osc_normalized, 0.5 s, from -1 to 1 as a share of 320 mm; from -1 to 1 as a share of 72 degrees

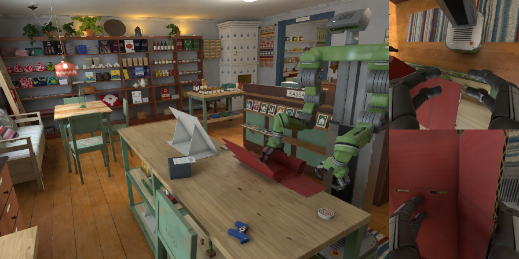R 447 -129 -1, 22 0 -98, -98 1 -22, 121, tips 18 -69 146, 18 68 147, -18 68 147, -18 -69 146. L 433 209 34, -32 -40 -86, -12 92 -38, 45, tips 18 30 131, 18 -30 131, -18 -30 130, -18 30 131. Base. Camera 1427 818 607, -44 -85 -29, -88 47 -5

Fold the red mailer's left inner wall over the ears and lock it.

[-0.001, 0.001, 0.001, 0.000, 0.000, 0.000, -0.67, 0.003, 0.008, 0.003, 0.000, 0.000, 0.000, 0.000, 0.000, 0.000, 0.000, 0.008, 0.003, 0.004, 0.001, 0.000, 0.000, 0.000, 0.000, 0.29, 0.000, 0.000, 0.000, 0.000, 0.000, 0.000, 0.000, 0.000, 0.000, 0.000, 0.000, 0.000, 0.000, 0.000, 0.000]
